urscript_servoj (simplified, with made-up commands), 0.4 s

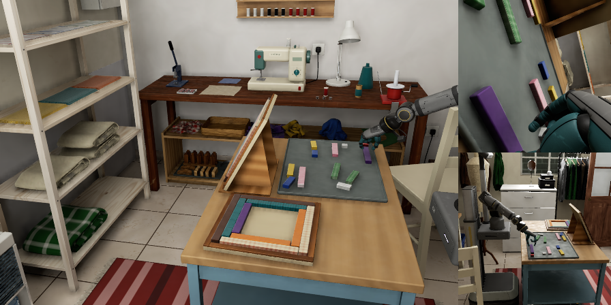R joints 114 48 65 109 -57 16 -30, 336 -408 47, 3 -41 -91, 100 1 3, 17, tips 13 18 104, 13 60 105, 5 36 62. Torso joints 469. Base. Camera 539 1178 702, 21 -89 -40, -98 -21 -3
servoj([1.9944, 0.8439, 1.1424, 1.8987, -1.0020, 0.2770, -0.5213])
rq_move(200)
set_thumb([0.013, 0.018, 0.104])
set_index([0.013, 0.060, 0.105])
set_middle([0.005, 0.036, 0.062])
set_torso([0.469])
set_base([0.000, 0.000, 0.0000])

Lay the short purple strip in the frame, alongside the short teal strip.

servoj([1.9563, 0.8451, 1.0841, 1.9007, -1.0225, 0.2328, -0.4999])
set_thumb([0.013, 0.019, 0.104])
set_middle([0.005, 0.036, 0.061])
set_base([0.000, 0.000, 0.0001])
